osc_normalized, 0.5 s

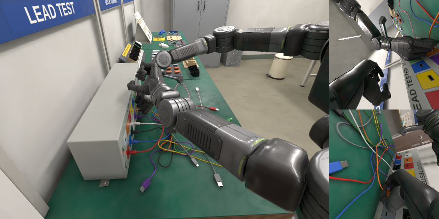R 643 -255 22, 49 -3 -87, 5 100 0, 0, tips 19 41 105, 20 50 107, 7 45 63, -10 43 56, -22 41 51. L 656 -186 207, 89 -46 2, 45 86 -22, 10, tips 18 -29 106, 17 -65 108, 6 -43 74, -10 -41 66, -22 -39 60. Base. Camera 572 330 431, -3 -83 -56, -100 5 -2

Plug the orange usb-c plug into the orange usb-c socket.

[0.018, 0.004, 0.031, -0.249, -0.069, 0.055, 0.99, 0.000, 0.000, 0.000, 0.000, 0.000, 0.000, 0.000, 0.000, 0.000, 0.000, 0.000, 0.000, 0.000, 0.000, 0.000, -0.002, 0.001, 0.002, 0.000, 0.000, 0.000, 0.80, 0.000, 0.000, 0.000, 0.000, 0.000, 0.000, 0.000, 0.000, 0.000, 0.000, 0.000, 0.000, 0.000, 0.000, 0.000, 0.000, 0.000, 0.000]
